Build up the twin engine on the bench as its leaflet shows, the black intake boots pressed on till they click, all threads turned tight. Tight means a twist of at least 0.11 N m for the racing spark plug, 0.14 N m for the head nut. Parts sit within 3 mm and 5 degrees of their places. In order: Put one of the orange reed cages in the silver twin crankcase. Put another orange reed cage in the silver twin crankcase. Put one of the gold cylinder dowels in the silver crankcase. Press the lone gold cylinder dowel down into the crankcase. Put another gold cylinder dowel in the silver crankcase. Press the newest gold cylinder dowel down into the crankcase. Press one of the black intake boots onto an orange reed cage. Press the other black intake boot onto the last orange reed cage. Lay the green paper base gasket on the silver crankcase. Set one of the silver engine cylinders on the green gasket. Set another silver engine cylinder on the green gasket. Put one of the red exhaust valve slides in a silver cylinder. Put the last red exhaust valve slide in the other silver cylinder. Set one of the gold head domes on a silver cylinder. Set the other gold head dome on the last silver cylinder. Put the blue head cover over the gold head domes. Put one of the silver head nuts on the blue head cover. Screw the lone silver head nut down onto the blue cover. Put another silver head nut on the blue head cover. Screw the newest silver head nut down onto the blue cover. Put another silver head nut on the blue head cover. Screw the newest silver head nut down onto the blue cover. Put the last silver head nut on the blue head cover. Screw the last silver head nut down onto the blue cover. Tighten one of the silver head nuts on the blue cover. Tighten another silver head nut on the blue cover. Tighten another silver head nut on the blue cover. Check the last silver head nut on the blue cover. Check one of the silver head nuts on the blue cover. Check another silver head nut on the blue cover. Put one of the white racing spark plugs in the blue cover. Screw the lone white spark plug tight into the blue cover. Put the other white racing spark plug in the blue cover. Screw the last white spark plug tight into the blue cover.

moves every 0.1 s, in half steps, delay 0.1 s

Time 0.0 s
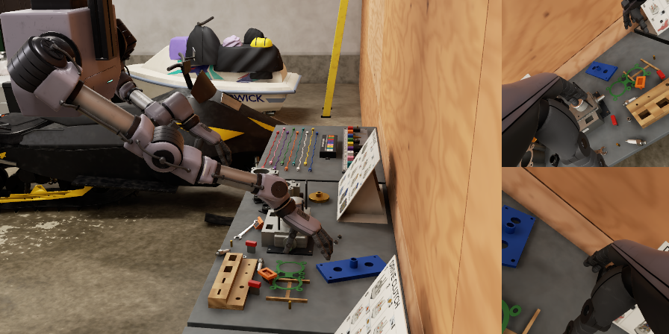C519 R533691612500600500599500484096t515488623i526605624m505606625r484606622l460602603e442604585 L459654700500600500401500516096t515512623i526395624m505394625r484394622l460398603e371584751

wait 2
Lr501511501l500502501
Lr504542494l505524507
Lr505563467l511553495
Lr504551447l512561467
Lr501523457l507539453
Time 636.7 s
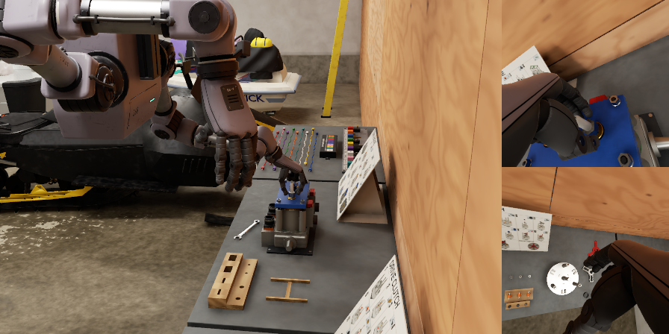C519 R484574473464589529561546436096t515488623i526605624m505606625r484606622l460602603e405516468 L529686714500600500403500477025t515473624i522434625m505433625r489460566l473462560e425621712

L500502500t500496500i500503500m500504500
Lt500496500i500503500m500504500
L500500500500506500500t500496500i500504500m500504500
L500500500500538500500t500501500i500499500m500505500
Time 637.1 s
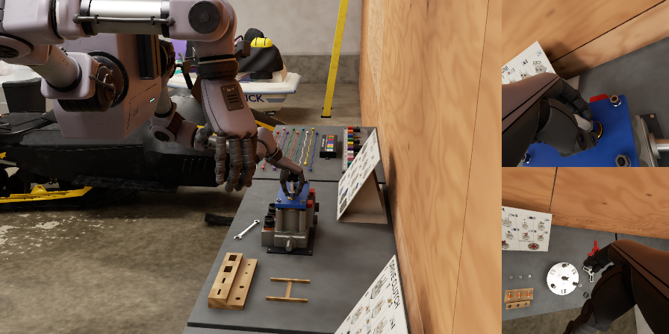C519 R484574473464589529561546436096t515488623i526605624m505606625r484606622l460602603e405516468 L529687714500600500403500475018t515470625i522437625m505437625r489460566l473462560e425623710

L500500502500574500500t501497499i500501500m500501500
L498500504500588500500t501491497i500503499m500503498r500499498l500500498
L500500502500586500500t501485495i500506498m500504497r500500497
L500498502500586500500t500485496i499506498l500500497
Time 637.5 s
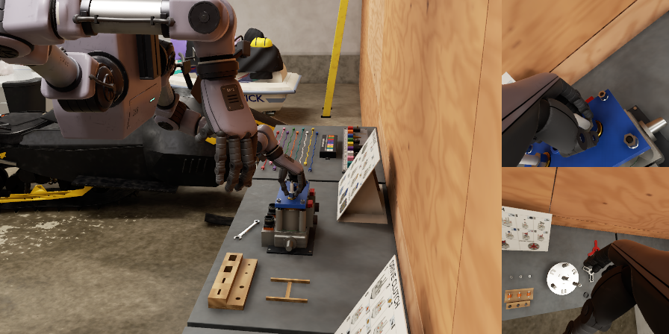C519 R484574473464589529561546436096t515488623i526605624m505606625r484606622l460602603e405516468 L528687714499600500403499524016t516469624i522437625m505439625r489460565l473462559e427615718

L502498502500586500500m500505498r500500497
L502496500498590500500t499487496r500500497l500500498
L502496500498594500500t499488496i499507498l500500498
L504498500498604500500r500500497l500500498
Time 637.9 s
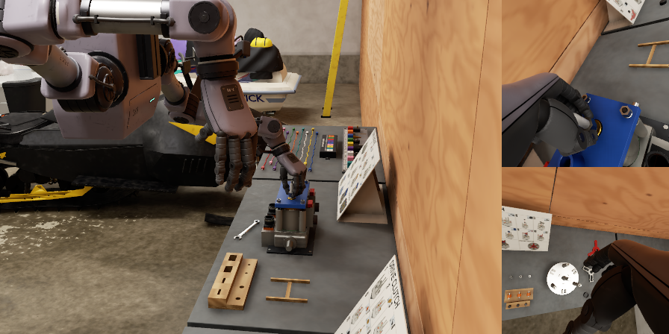C519 R484574473464589529561546436096t515488623i526605624m505606625r484606622l460602603e405516468 L528687715500600501436499577015t516467624i522437625m505438625r489460561l473462556e439611721

L504498500500612500500t500494498i500504499m500503499r500500499l500500499
L504498500500614500500t500499500i500501500m500501500r500500501l500500501
L502496498498594502500t500501500i500499500m500499500
L502496496498558502500
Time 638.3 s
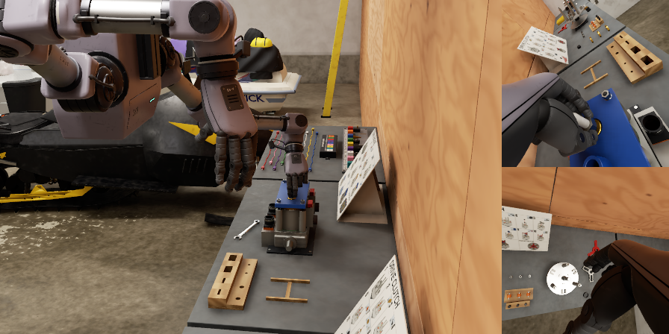C519 R484574473464589529561546436096t515488623i526605624m505606625r484606622l460602603e405516468 L529687715501600500509500600016t516468624i522436625m505437625r489460560l473462555e462615708

L502498498500504502500t499501500i500499500m500499500
L500500500502444502500i500499500m500498500
L498502500502404502500t499502500i500497500m500496500
L496500500500388500500i500497500m500497500
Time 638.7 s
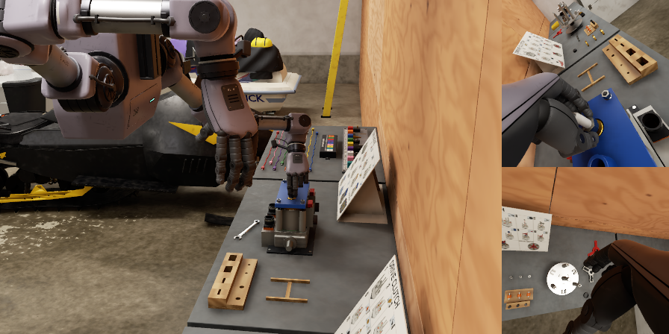C519 R484574473464589529561546436096t515488623i526605624m505606625r484606622l460602603e405516468 L529687715500600501486499599021t515470624i522434625m505435625r489460561l473462556e458615711

L500498498498390498500t500502500
L500498498498396498500t500502500i500499500m500499500r500500502l500500502
L500500498498404498500i500501500r500500503l500500503
L500500498498408498500i500501500m500499500r500500504
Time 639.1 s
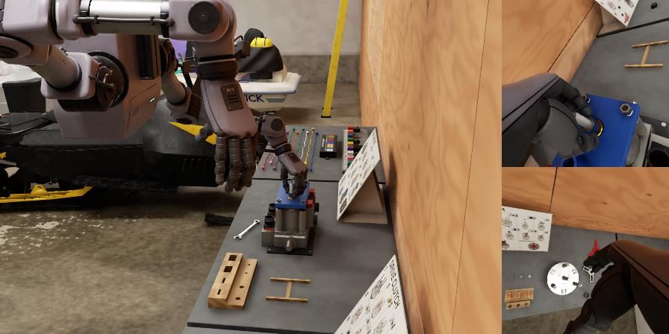C519 R484574473464589529561546436096t515488623i526605624m505606625r484606622l460602603e405516468 L529687715498600501428498569025t515473624i522432625m505433625r489460562l473462557e441611720

L500500498500412496500t500501500l500500502
L500500496500412496500r500500502
L500500496500414498500
L502500498502414498500
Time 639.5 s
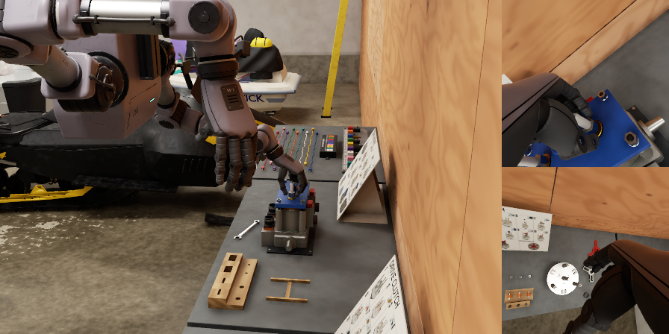C519 R484574473464589529561546436096t515488623i526605624m505606625r484606622l460602603e405516468 L528687714499600499401499511026t515474624i522432625m505432625r489460566l473462559e428614719

L502500500502404498500
L500500500502392500500
L502500500502386500500
L502500500502386500500
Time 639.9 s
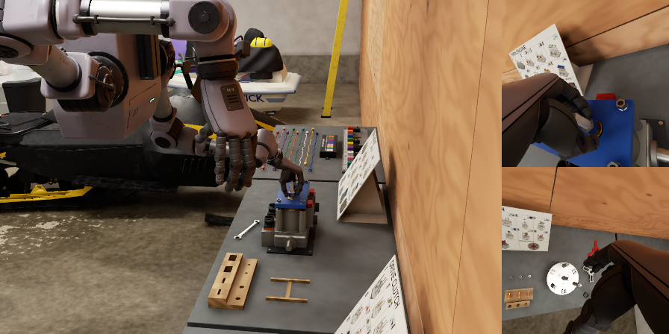C519 R484574473464589529561546436096t515488623i526605624m505606625r484606622l460602603e405516468 L529687714500600499418499443026t515474624i522432625m505432625r489460566l473462559e426627705

L502500500502384502500
L500500502502382502500
L496502502502384502500
L492504503502386504500i500501500
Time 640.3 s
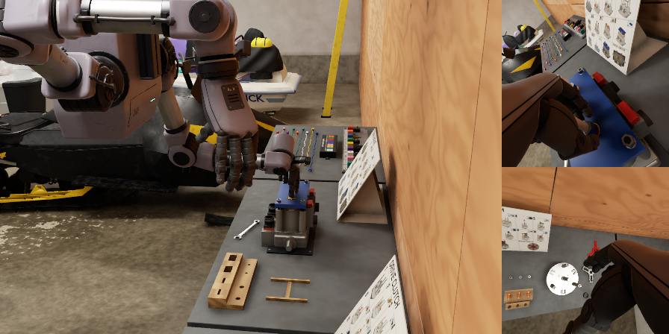C519 R484574473464589529561546436096t515488623i526605624m505606625r484606622l460602603e405516468 L529687714501600499489499401026t515474624i522432625m505433625r489460566l473462559e441636685

L502500498500388502500t500496500i500504500m500503500
L502498498500386502500i500505500m500504500
L500496500500416504500t500496500i500505500m500504500
L500496500500454502500t500496500i499505500m500504500
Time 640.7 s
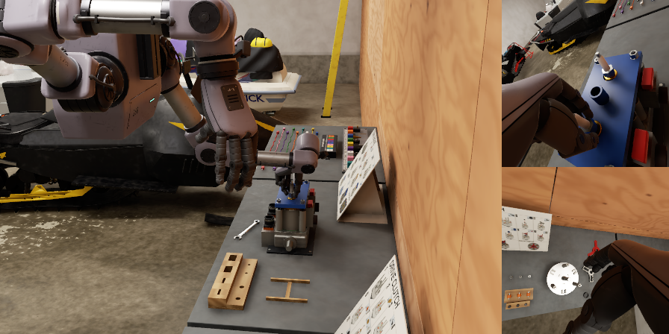C519 R484574473464589529561546436096t515488623i526605624m505606625r484606622l460602603e405516468 L529687714501600500564500423020t515471624i522436625m505436625r489460566l473462559e463632677

L498500500500514502500t500501500i500501500m500504500
L498502500500574500500m500504500
L498502500500604500500t500496499i500504499m500501500
L500500500500612500500t501490498i499507499m500502499r500500498l500500499
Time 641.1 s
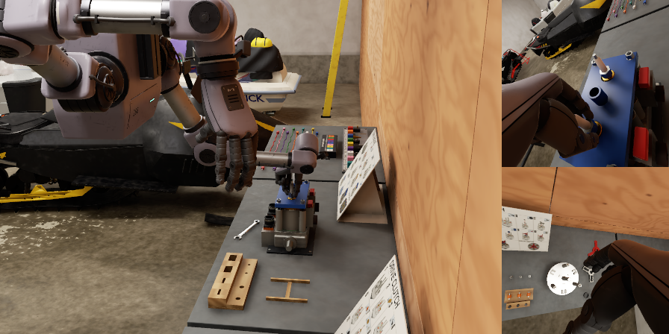C519 R484574473464589529561546436096t515488623i526605624m505606625r484606622l460602603e405516468 L529687714500600500544500410018t515471624i522437626m505440625r489460566l473462559e462633677

L502498500500614500500t501485496i499509497m500504497r500500497l500500497
L500500500500616498500t502487497
L502500500500614498500t502487496i499509497r500500497
L500498500500614498500t502487496r500500497l500500498
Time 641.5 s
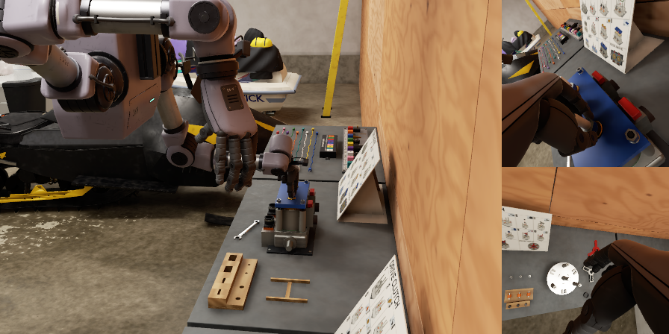C519 R484574473464589529561546436096t515488623i526605624m505606625r484606622l460602603e405516468 L529687714499600500463500407014t515468624i522438625m505440624r489460563l473462557e440636686

L502498500500614498500l500500498
L502498500498614500500i499510497m500504499r500500497l500500498
L502498500498606500500l500499498
L502498500498598498500
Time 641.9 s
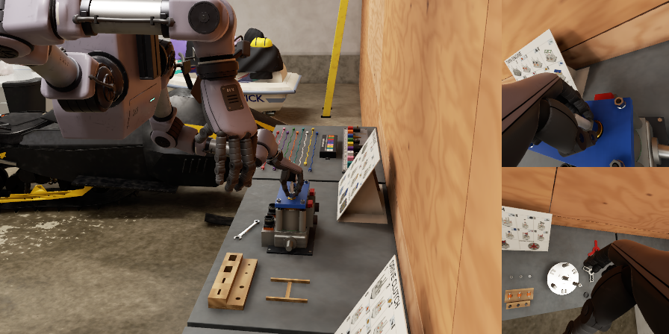C519 R484574474464589529561546436096t515488623i526605624m505606625r484606622l460602603e405516468 L529687714499600501406499465014t515468624i522438626m505440624r489460559l473462554e426627705

L500498500498596498500r500499498l500499498
L500500500498588500500
L500500500498586502500
L500500500498586502500m500503499r500499499l500499498
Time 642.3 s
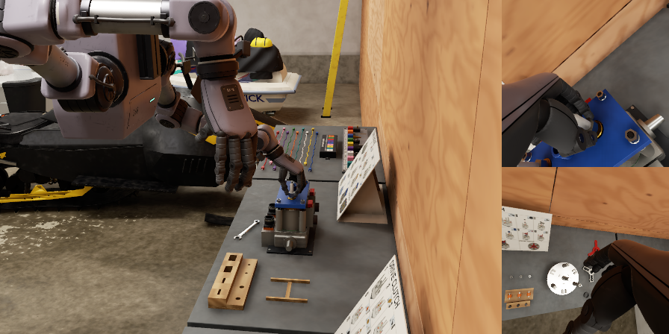C519 R484574473464589529561546436096t515488623i526605624m505606625r484606622l460602603e405516468 L529687715500600501405500533014t515468624i522438626m505441624r488459557l473461552e428614719

L500500500500588500500
L500498500500592500500
L500498500498602502500r500499499
L500500500498612502500t501491498i499507498m500502499
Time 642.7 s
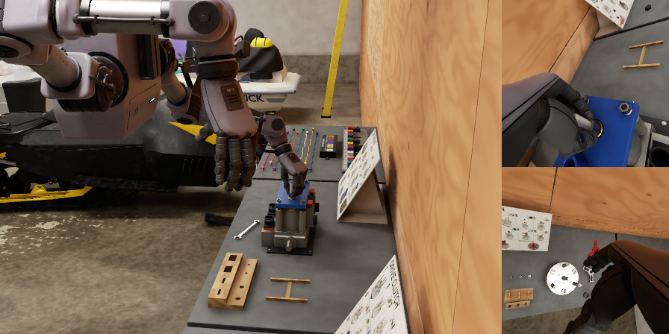C519 R484574473464589529561546436096t515488623i526605624m505606625r484606622l460602603e405516468 L529687715501600501445500583014t515468624i522438626m505441624r488458556l472460551e441611720

L500500500500618502500t500498499i500502499m500501499r500500501
L500498498500608502500t500501500i500501500m500499500r500501501
L498498496500570504500i500501500
L498498496500534506500t499501500i500500499m500499500
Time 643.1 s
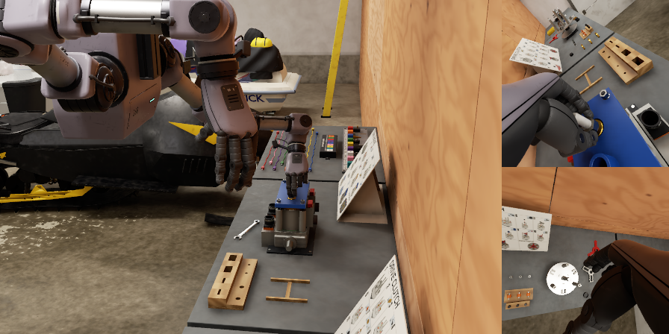C519 R484574473464589529561546436096t515488623i526605624m505606625r484606622l460602603e405516468 L529687714502600499519501598016t516469624i522436626m505440624r488458557l472460551e467614706

Lt500501500i500500499m500498500
Lt500503500i500497500m500496500
Lt500505500i501494500m500494501r500501503l500501503
Li500496500m500495501r500501505l501502505
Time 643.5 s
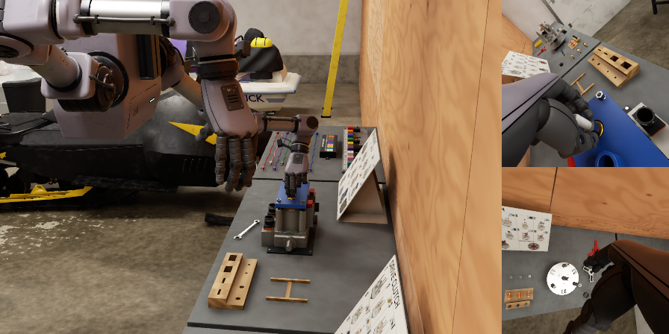C519 R484574473464589529561546436096t515488623i526605624m505606625r484606622l460602603e405516468 L529687714500600499527501596021t515472624i522434626m505437624r488458557l472460551e473613701

L500500500t500502500r500501506l501502507
L500502502502490500500m500498500r500501506
L500502502502450500500t500499500i500501500l500500504
L498502504502408500500l500500502
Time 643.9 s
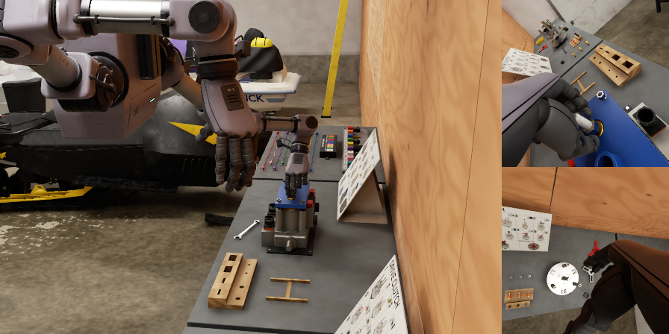C519 R484574473465589529561546436096t515488623i526605624m505606625r484606622l460602603e405516468 L529687714500600500520500598028t515475624i522431626m505433625r489460564l473462558e472614702

L496500502500390498500
L498498498498388498500r500500501
L498498496496394498500
L498500498498402496500
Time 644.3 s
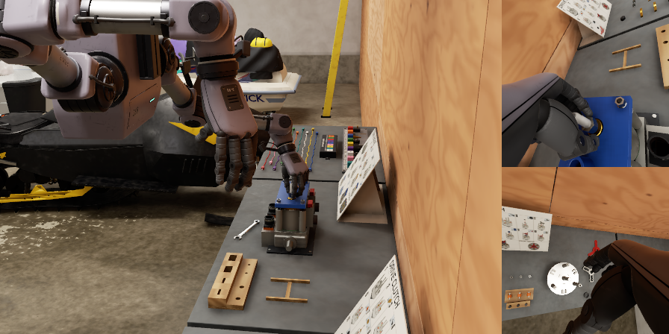C519 R484574473464589529561546436096t515488623i526605624m505606625r484606622l460602603e405516468 L529687715498600501445498584027t515474624i522432626m505432625r489460566l473462559e447613717

L500500498500406496500
L500500496500412496500
L502500496498416496500
L502500496498412498500
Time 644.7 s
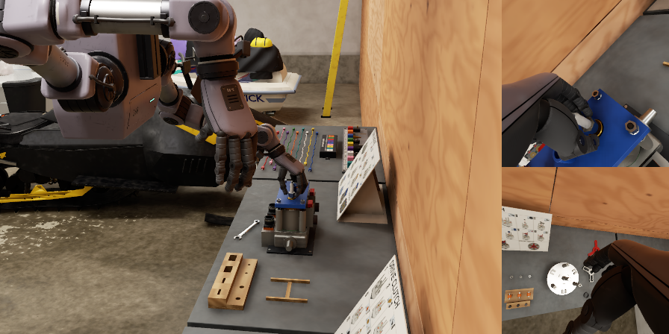C519 R484574473464589529561546436096t515488623i526605624m505606625r484606622l460602603e405516468 L529687715499600500403499524027t515474624i522432626m505432625r489460566l473462559e428614719

L502498498500412498500
L502500500502408498500
L500500500502398500500
L502500498502390500500
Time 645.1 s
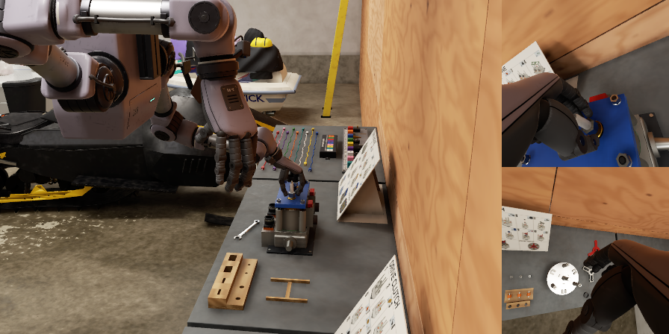C519 R484574473464589529561546436096t515488623i526605624m505606625r484606622l460602603e405516468 L529687715500600499406499466027t515474624i522432626m505432625r489460566l473462559e425622710

L502500500502386500500
L502500500502386500500
L500500500502382500500
L494502502502382504500
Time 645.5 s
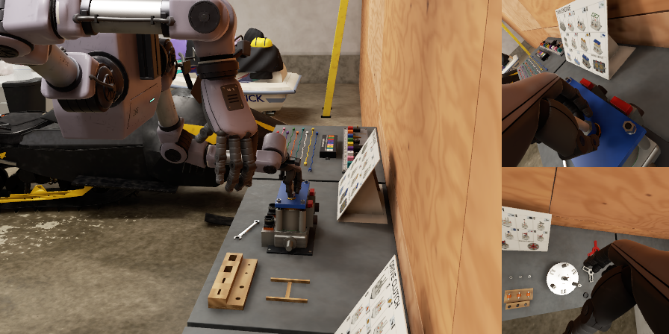C519 R484573473465589529561546436096t515488623i526605624m505606625r484606622l460602603e405516468 L530687714501600499460500408026t515474624i522432626m505433625r489460566l473462559e434635691

L490504503500382504500
L500502500500386502500t500498500i500504499m500502500
L504500498500384502500t500496500i499506499m500504500
L502498498500404502500t500496500i500505500m500504500
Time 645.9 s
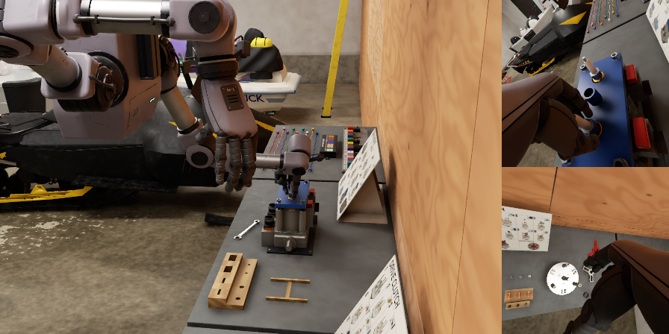C519 R484574473464589529561546436096t515488623i526605624m505606625r484606622l460602603e405516468 L529687714501600500552499415022t515472624i522435625m505434625r489460566l473462559e461633677

L498498500500442502500t500496500i500503500m500504500
L498500500500496502500t500496500i500498500m500499500
L498502498500558502500t500499500i500498500m500499500
L498502498500598500500t500497499i500504499m500502499r500500499
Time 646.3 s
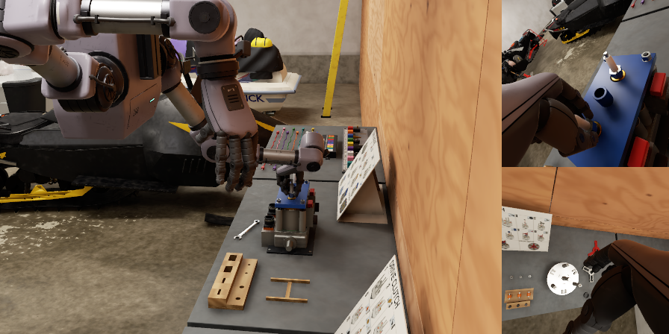C519 R484574473464589529561546436096t515488623i526605624m505606625r484606622l460602603e405516468 L529687714500600500565500424019t515469624i522435625m505435625r489460566l473462559e467630677

L496500500500614500500t501492497i499508498m500506498r500500497l500500498
L498498502500616500500t501487496i499509498m500507498
L498500502502616500500r500500497l500500497
L498498502502616498500r500500497
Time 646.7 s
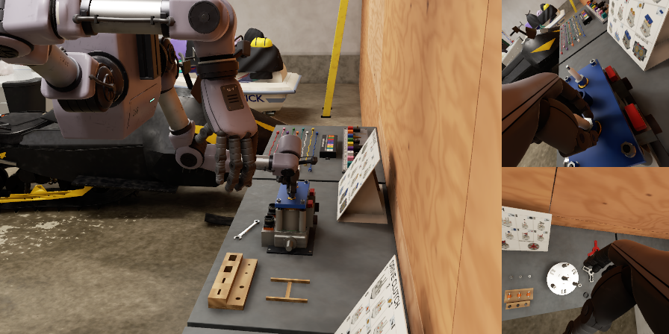C519 R484574473464589529561546436096t515488623i526605624m505606625r484606622l460602603e405516468 L529687714499600500489500401015t516468624i522438625m505438624r489460563l473462557e447636681

L498498502500614498500t500487496r500500497l500500498
L500498502500616498500r500500497l500500498
L500498502500614500500r500499497l500500498
L500498502498612500500
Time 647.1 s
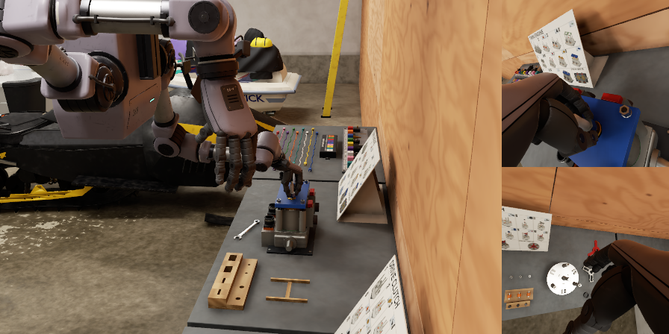C519 R484574473464589529561546436096t515488623i526605624m505606625r484606622l460602603e405516468 L529687714499600501419500441015t516468624i522438625m505439624r489460560l473462555e428631698

L500498502498604498500r500499498l500499498
L500498502498598498500
L500498504498592498500r500499498l500499498
L502498504498588500500
